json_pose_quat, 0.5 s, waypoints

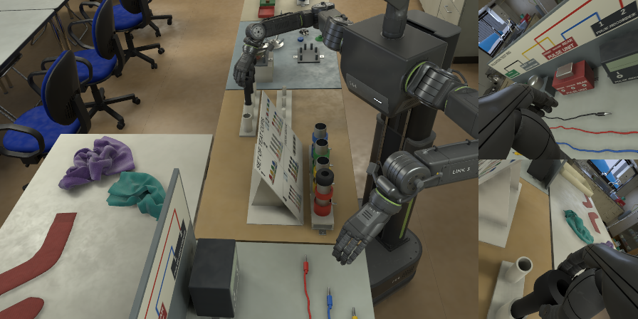R 293 -495 194, 0 0 -100, 91 42 0, 36, tips 13 16 104, 17 66 105, 3 65 105, -11 61 102, -23 63 92. L 562 440 356, 0 0 -100, -100 0 0, 81, tips 13 10 103, 18 -89 104, 3 -90 105, -11 -90 102, -24 -88 86. Base. Camera 1013 830 1140, -32 -66 -67, -86 50 -8
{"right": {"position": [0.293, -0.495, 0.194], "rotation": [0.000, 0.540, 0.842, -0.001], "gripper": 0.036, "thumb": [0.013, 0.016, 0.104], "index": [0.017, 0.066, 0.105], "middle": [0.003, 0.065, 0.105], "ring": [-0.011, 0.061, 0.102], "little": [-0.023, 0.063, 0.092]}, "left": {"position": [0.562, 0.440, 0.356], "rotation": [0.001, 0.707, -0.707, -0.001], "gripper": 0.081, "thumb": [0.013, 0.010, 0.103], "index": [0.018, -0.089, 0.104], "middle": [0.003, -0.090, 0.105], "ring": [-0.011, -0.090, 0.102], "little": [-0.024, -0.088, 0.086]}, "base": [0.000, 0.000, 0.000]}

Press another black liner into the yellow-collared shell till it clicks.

{"right": {"position": [0.292, -0.492, 0.266], "rotation": [-0.001, 0.500, 0.866, -0.001], "gripper": 0.020, "thumb": [0.014, 0.041, 0.097], "index": [0.017, 0.050, 0.102], "middle": [0.003, 0.057, 0.103], "ring": [-0.010, 0.057, 0.101]}, "left": {"rotation": [0.000, 0.707, -0.707, -0.001]}, "base": [0.001, 0.000, 0.000]}
